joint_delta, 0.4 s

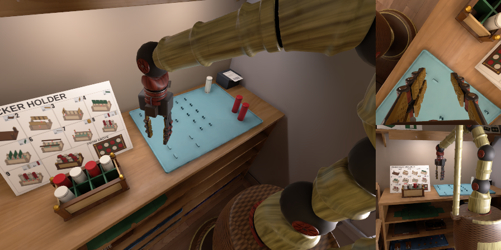R joints -30 -5 26 98 1 61 -106, 451 245 978, 1 1 -100, 70 72 1, 50. Torso joints 70. Base. Camera 58 383 1458, 58 -38 -72, -49 -87 7

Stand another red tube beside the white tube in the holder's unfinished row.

R642454510551496489371500
